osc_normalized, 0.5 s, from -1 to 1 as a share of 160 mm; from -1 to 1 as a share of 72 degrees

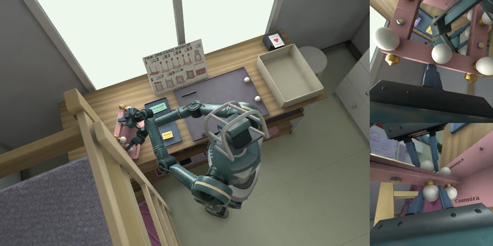R 646 125 125, 45 72 -52, 25 -66 -70, 34. L 710 30 286, 81 29 -52, -35 94 -3, 0. Base. Camera -21 467 1800, 22 -35 -91, -90 -43 -6

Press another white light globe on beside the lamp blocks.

[-0.088, 0.014, -0.050, 0.000, 0.000, 0.000, 1.00, 0.000, 0.000, 0.000, 0.000, 0.000, 0.000, 0.99, 0.003, 0.000, 0.000]
